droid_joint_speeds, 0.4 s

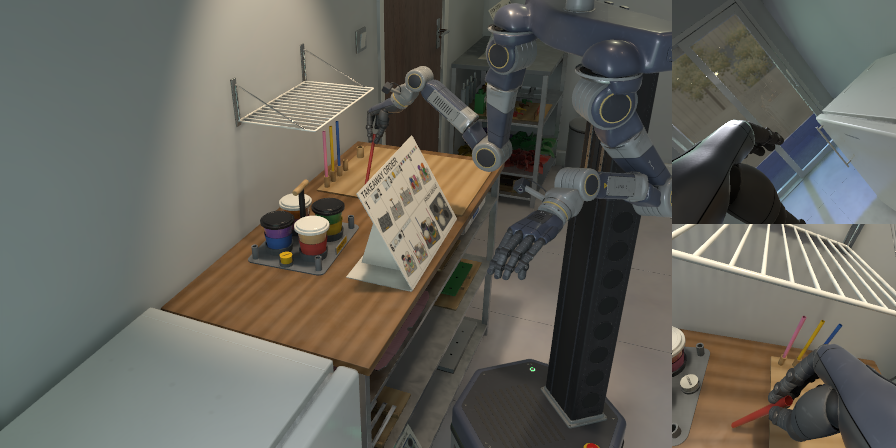R joints 64 12 -15 113 9 -84 21, 382 -484 243, 27 15 -95, 50 -87 1, 2, tips 16 36 125, 24 51 126, 6 55 126, -10 41 60, -21 40 55. L joints -8 -32 36 135 2 -42 17, 360 389 287, 43 25 -87, -75 -43 -50, 96, tips 15 12 123, 21 -106 124, 4 -106 125, -13 -107 122, -28 -104 102. Torso joints 726. Base. Camera 906 1380 1009, -18 -86 -48, -97 23 -5

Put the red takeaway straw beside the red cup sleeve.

[-0.38, -0.08, -0.52, 0.20, -0.53, -0.12, 0.77, 1.00, 0.000, 0.000, 0.000, 0.000, 0.000, 0.000, 0.000, 0.000, 0.000, 0.000, 0.000, 0.000, 0.000, 0.000, 0.000, 0.00, 0.00, 0.00, 0.00, 0.00, 0.00, 0.00, 0.00, 0.000, 0.000, 0.000, 0.000, 0.000, 0.000, 0.000, 0.000, 0.000, 0.000, 0.000, 0.000, 0.000, 0.000, 0.000, -0.001, 0.000, 0.000, 0.000]
